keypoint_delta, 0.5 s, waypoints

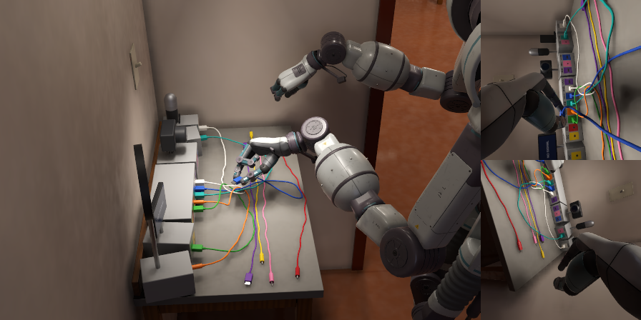R 115 935 1734, -27 80 53, -89 0 -46, 8, tips 21 38 153, 24 78 155, 8 54 93. L -32 984 1333, -66 52 -54, 69 14 -71, 2, tips 18 -42 153, 24 -74 155, 9 -55 79. Base. Camera 1084, -2 57 82, 100 4 0

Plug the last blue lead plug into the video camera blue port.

R500500500496500497504500502t500500500i500500500m500500500 L451520615441499613466500616t503486496i502514495m500500500 B500500500
